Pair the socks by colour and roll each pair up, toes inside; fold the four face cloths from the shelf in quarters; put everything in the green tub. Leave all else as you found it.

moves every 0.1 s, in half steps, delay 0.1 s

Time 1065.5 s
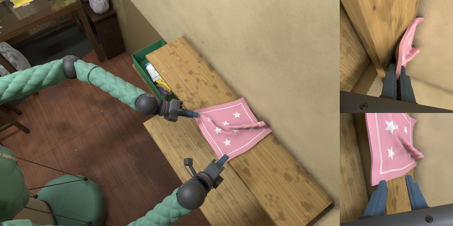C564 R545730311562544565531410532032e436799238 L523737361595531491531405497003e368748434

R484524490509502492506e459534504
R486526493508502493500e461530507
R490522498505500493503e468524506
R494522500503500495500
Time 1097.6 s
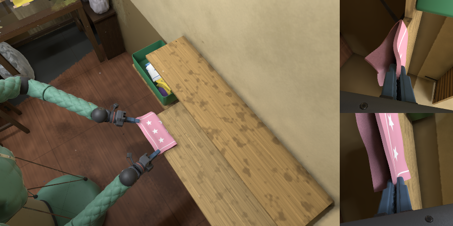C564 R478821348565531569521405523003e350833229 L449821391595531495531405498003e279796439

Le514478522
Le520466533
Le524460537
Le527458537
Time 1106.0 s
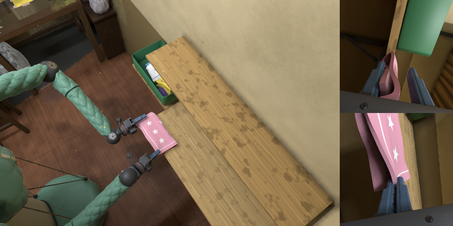C564 R478821348565531569521405523003e349833229 L458826401583500555500400500039e325775446

L499492498
hold
hold
L499498498500500500487
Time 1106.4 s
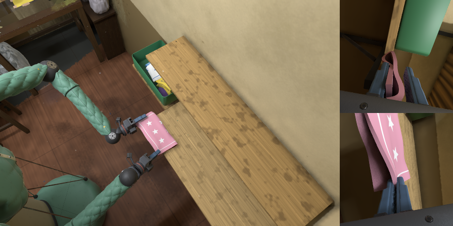C564 R478821348565531569521405523003e349833229 L458825401583500555500400500027e325775447

hold
L499496498
hold
hold
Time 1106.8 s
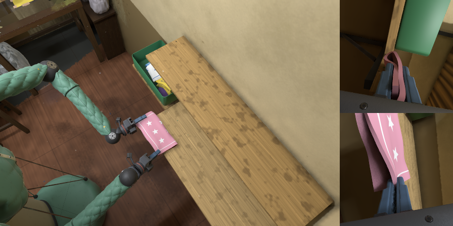C564 R478821348565531569521405523003e349833229 L458824401583500555500400501014e325775447

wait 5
L498496501502500499493
L498496501502500499493
L499498498500500500500
hold
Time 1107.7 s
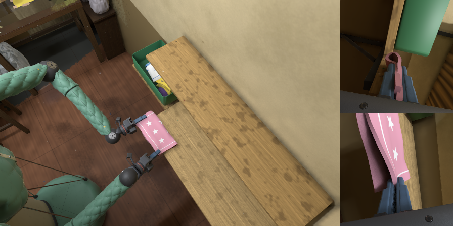C564 R478821348565531569521405523003e349833229 L458825401583500555500400500007e325775447

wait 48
R500494500500500500507
R500490500500500500517
R501486502
R501488502
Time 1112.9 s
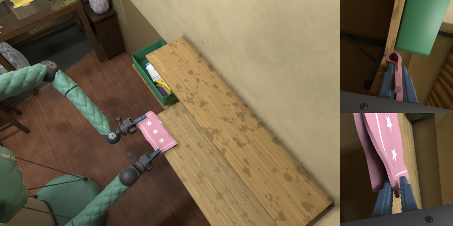C564 R479820348565531569521405523020e350833229 L458825401583500555500400500007e325775447

R502490496
R504496489
R508498482
R512498477
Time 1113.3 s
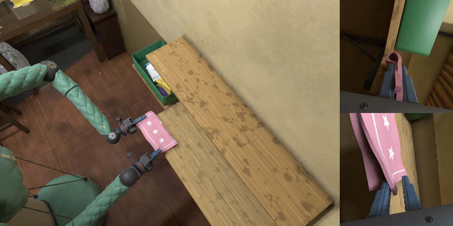C564 R479819347565531569521405523020e351833229 L458825401583500555500400500007e325775447

R512498471
R514498467
R518498466
R520496465e520494477
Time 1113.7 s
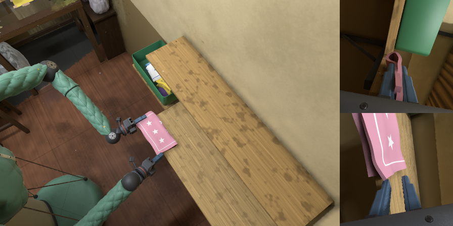C564 R483819341565531569521405523020e354832223 L458825401583500555500400500007e325775447

R520496465e517494480
R521494463502502499500e520494477
R526490457e523492472
R529488451500504500500e525492471
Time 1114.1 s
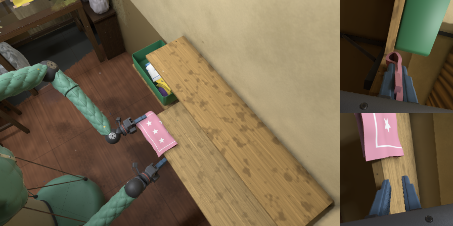C564 R487819333566531569521405522020e357831217 L458825401583500555500400500007e325775447

R531486447500506500500e525492473
R535486443500506500500e523492472
R539482438500506500500e525490473
R539480438500506500500e523488475
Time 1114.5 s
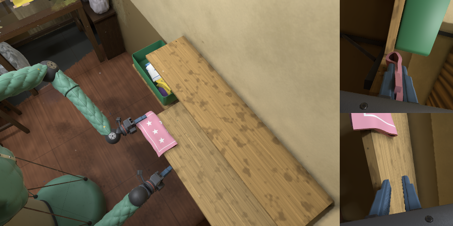C564 R496816320568531566522405521020e362828208 L458824401583500555500400500007e325775447

R540480436500508500500
R539480438500508500500
R539478438499508498500
R539478438499508498500e520492483
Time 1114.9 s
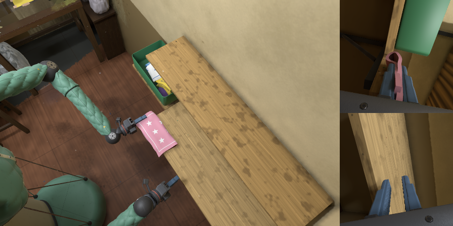C564 R504812307572531562523405520020e365825201 L458825401583500555500400500007e325775447

R535478443500508500500
R532480448500508500500
R531480450500508500500
R527482455500506500500
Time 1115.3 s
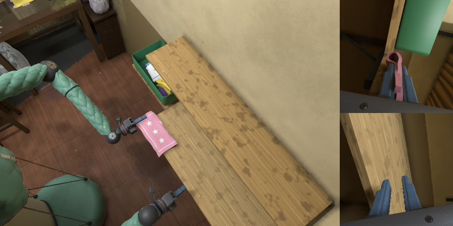C564 R511809296575531559524405519020e367824198 L458825401583500555500400500007e325775447

R521484463500506500500e514496498
R518486472e511500504
R510490481500504500500e511500504
R507492486e511500501
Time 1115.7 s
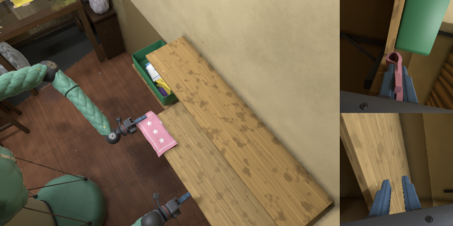C564 R516807289577531556525405518020e369822195 L458825401583500555500400500007e325775447

R502494493e508500503
Re507500505
hold
hold
hold
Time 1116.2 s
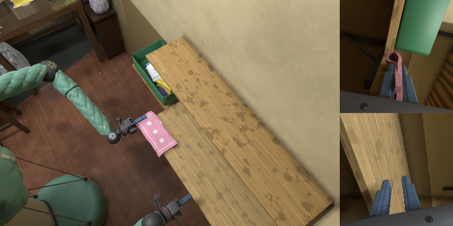C564 R517806288577531555526405518020e370822194 L458825401583500555500400500007e325775447

hold
hold
R497496503
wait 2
R496496501
hold
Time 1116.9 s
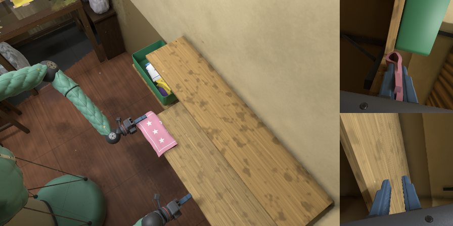C564 R517806288577531555526405518020e370822195 L458825401583500555500400500007e325775447

L498496501501500502500
L498494501504500502500
L499492498507500505500
L499490498512500508500e515488503
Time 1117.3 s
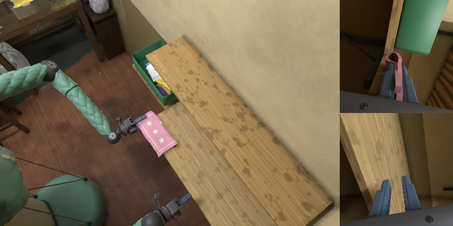C564 R517806288577531555526405518020e370822195 L458824401583500555501400498007e325774447

L500486497516500510500e520482504
L500482497519500513500
L500482494523500514500
L500480494526500517500
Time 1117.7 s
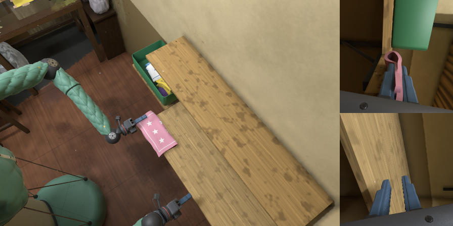C564 R517806288577531555526405518020e370822195 L459822400583500555509401486007e328771448

L502480493527500519500
L503476495530500519500e527474503
L503478495531500521500e530472504
L503478492531500521500e528474502
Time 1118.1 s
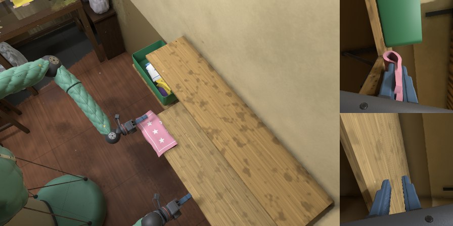C564 R517806288577531555526405518020e370822195 L460817399583500555524410464007e333765450

L502478490530500519500e527476501
L503478492528500518500e527476501
L503482492526500517500e526478499
L503482492526500517500e526478499
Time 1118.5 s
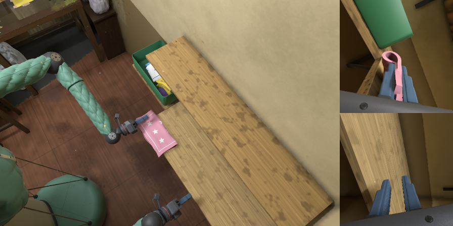C564 R517806288577531555526405518020e370822195 L461814397584500555534422448007e337761450

L505478490526500517500e527476498
L506478489528500518500e530476495
L508476488528500518500e533476493
L507478483530500519500e535476491
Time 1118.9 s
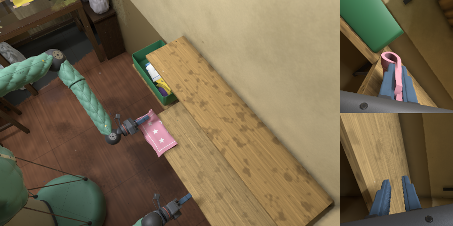C564 R517806288577531555526405518020e370822195 L463810395583500555543439434007e342756450

L508478482530500519500e536472493
L510478484528500521500
L511478482528500521500
L510480481528500518500
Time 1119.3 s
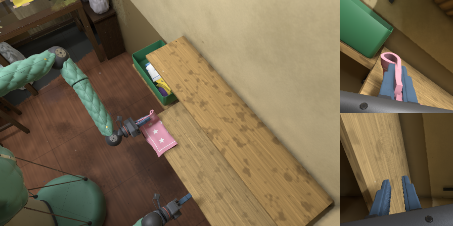C564 R517806288577531555526405518020e370822195 L465806391583500555551461423007e348750449

L510482481528500518500
L510484481530500519500e541472483
L513486481530500519500e542470482
L511490482527500519500e538478480
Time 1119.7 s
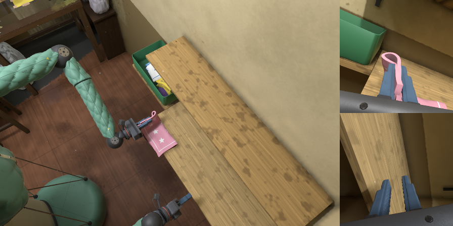C564 R517806288577531555526405518020e370822195 L468803387584500555554489417007e358742446

L510494481526498517500e536482480
L508496482527500519500
L510496481526500517500
L510498484526500517500
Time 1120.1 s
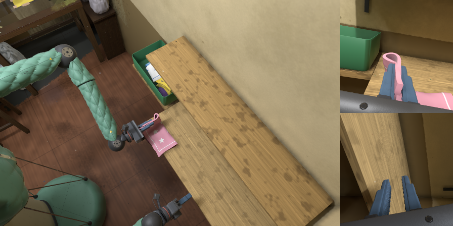C564 R517806288577531555526405518020e370823195 L470803383584500555555509417007e363739443

L508500482526500517500
L511498482527500516500
L510500484524500516500
L510502481524500516500e535480473
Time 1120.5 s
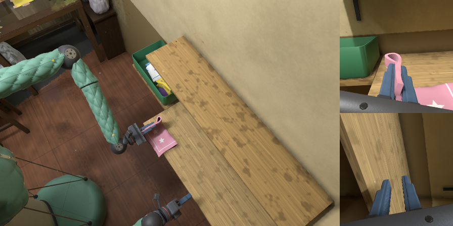C564 R517806288577531555526405518020e370823195 L473803379583500555552534421007e371735438

L508502482526500517500
L511500480526500517500
L511502482524500516500e523500475
L510502481524500516500e511520480
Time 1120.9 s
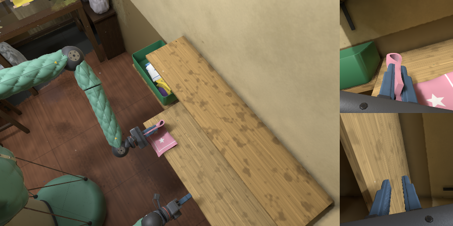C564 R517806288577531555526405518020e370822195 L476804375583500555547551428007e376731434

L508502482524500516500e508520482
L508504482523500514500
L510502481523500514500
L511504480522500516500e523502472
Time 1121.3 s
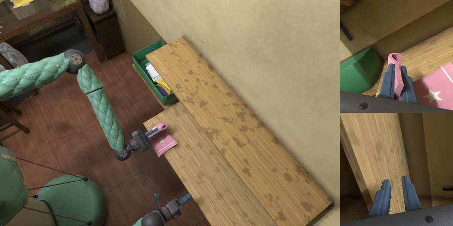C564 R517806288577531555526405518020e370822195 L478805372583500555541568439007e379733430

L511504480522500516500e511518480
L510506481523500514500e507524481
L510506481523500514500
L511508480523500514500
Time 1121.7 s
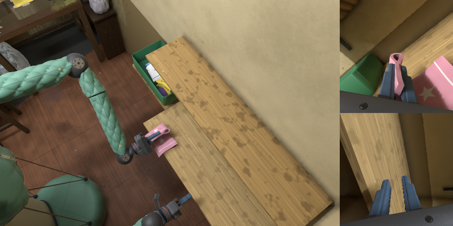C564 R517806288577531555526405518020e370823195 L481807367583500555532581451007e381734426

L512512477522500516500e522508468
L513512478522500516500e509524477
L513514478522500516500e506530476
L510514481520500514500
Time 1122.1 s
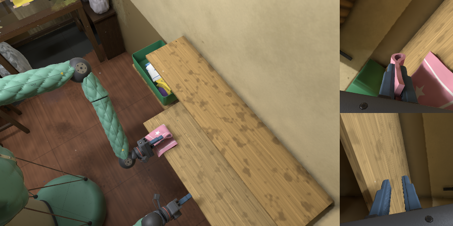C564 R517806288577531555526405518020e370823195 L484810363583500555523591466007e385736420

L509514479519500513500
L508510482518500511500
L510510484516502510500
L508510485516502510500
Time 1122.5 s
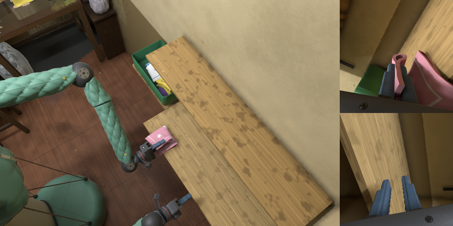C564 R517806288577531555526405518020e370822195 L487814358583500555514597478007e388738415

L508510485513500509500
L508508485513500509500
L507510486513500509500
L505508488512500508500
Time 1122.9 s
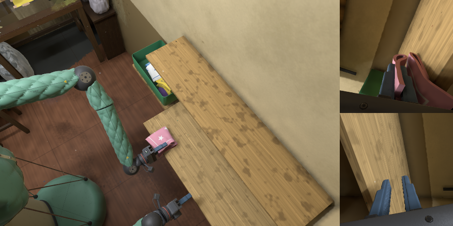C564 R517806288577531555526405518020e370823195 L489816355584500555507599489007e391737410

L502506490508500506500
L502502493507500505500
L502500496
L499498498
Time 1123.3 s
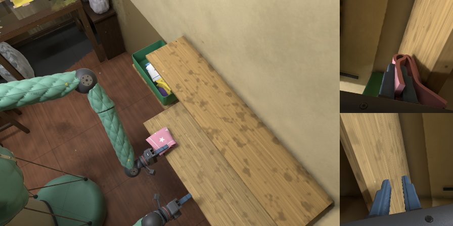C564 R517806288577531555526405518020e370823195 L490818353584500555503600495007e393737406

hold
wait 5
L497496503
hold
hold
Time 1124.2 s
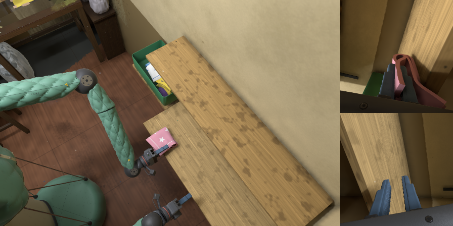C564 R517806288577531555526405518020e370823195 L490818353583500555503600495007e393737406

hold
L497494500502500499505
L497492500502500499509
L497490500
L497490500500500500508
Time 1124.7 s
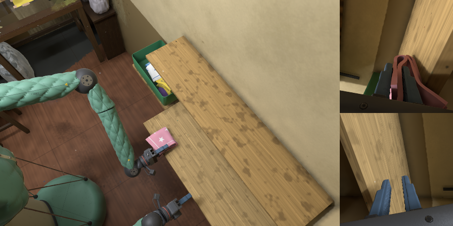C564 R517806288577531555526405518020e370823195 L490818353584500555503600496016e393737406

L497490500
L497490500
L499492498
L500496494
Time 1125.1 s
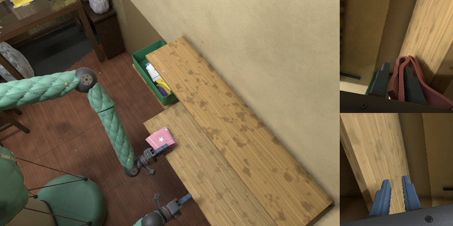C564 R517806288577531555526405518020e370823195 L490816353583500555503600496024e393736407

L505498488
L507498483
L509496479
L510496478
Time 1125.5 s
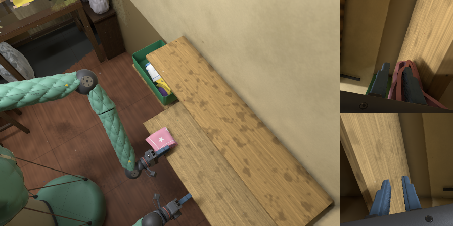C564 R517806288577531555526405518020e370823195 L492816350583500555503600496024e395737404

L509496477
L509496477
L509496479
L508496482
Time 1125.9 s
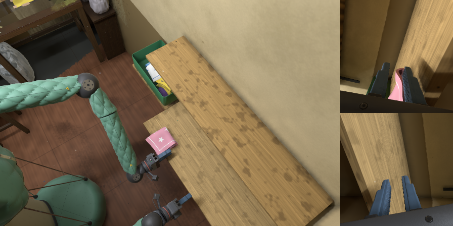C564 R517806288577531555526405518020e370823195 L494816346583500555503600496024e396738401

L505496488
L503496492
hold
hold
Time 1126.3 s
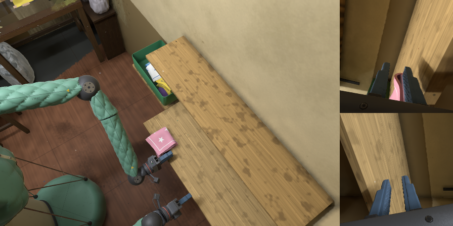C564 R517806288577531555526405518020e370823195 L496816343584500555503600496024e397739398

L497496500
hold
L496496498500500500504
L488498495
L480498489496500498504
L466498479495500497500
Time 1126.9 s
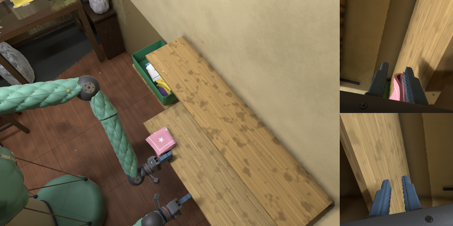C564 R517806288577531555526405518020e370823195 L495816342584500555503600496028e397739398

L455496470493500495504
L449498465492500494500
L449498465488500492504
L455498470488500492500
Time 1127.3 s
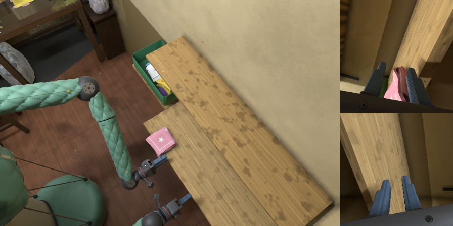C564 R517806288577531555526405518020e370823195 L486816336584500555507599489040e395743398

L465498478487498491503e487534498
L471500485480500486500e480542504
L478502496473500481504
L480500504464500473500
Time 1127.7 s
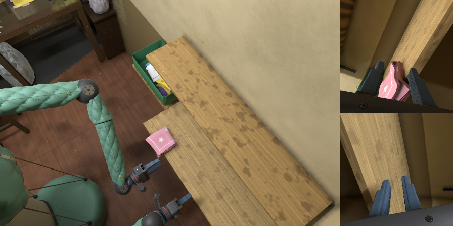C564 R517806288577531555526405518020e370822195 L479817331583501555513597479043e393748399

L477502507453500467503
L475502511443500462500
L475504514437500457503
L475504517431500454500
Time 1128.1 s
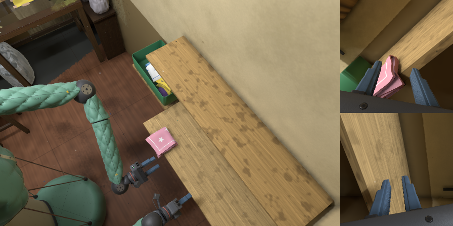C564 R517806288577531555526405518020e370822195 L475818333583500555533580449050e385757404

L475504517430500452504e446560523
L476506518430500452500
L479506518431500451503
L482506519435500456500
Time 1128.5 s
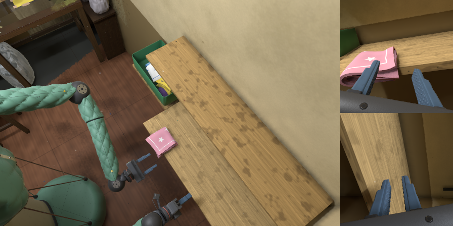C564 R517806288577531555526405518020e370822195 L471819336583501555553530421057e373770410

L483504517438500459505e450548509
L485504516442500460500e456542507
L486506515445500460505e457542503
L487508516445500460500e456542501
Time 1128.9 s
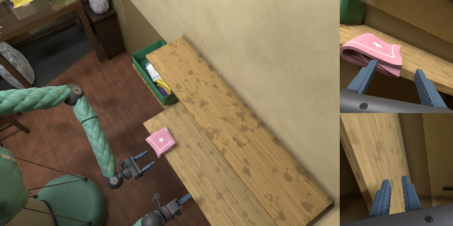C564 R517806288577531555526405518020e370822195 L467821340583501555554476419065e362781413

L489506515441500459505e453542498
L490506516439500460500e452542496
L489508518442500460505e454538495
L489508515442500460500e458536494
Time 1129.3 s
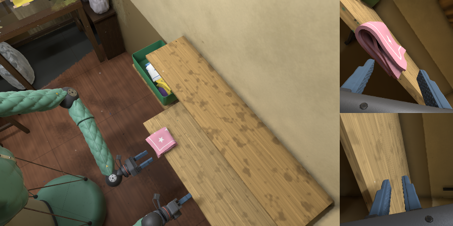C564 R517806288577531555526405518020e370822195 L466823343583500555541432439075e352790413

L489508515443500462505e459534493
L492508515449500465500e465530493
L493506514455500470505
L495504512461500473500
